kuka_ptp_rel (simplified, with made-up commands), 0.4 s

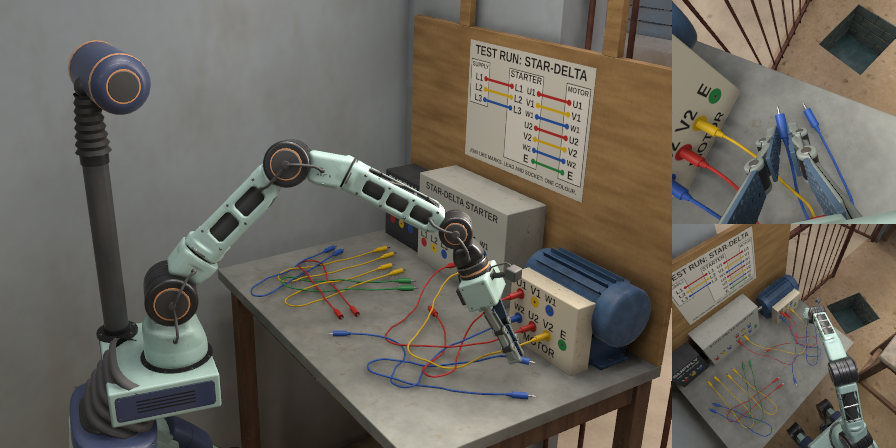R joints 5 39 -23 80 8 37 15, 667 -280 78, 35 -30 -89, -65 -76 0, 12. Torso joints 213. Base. Camera -121 -1508 949, 29 88 -38, 95 -32 -1

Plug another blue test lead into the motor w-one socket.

PTP_REL {A1 15.43, A2 -3.35, A3 18.45, A4 -4.71, A5 5.60, A6 6.90, A7 -37.49}
GRIP(0.4)
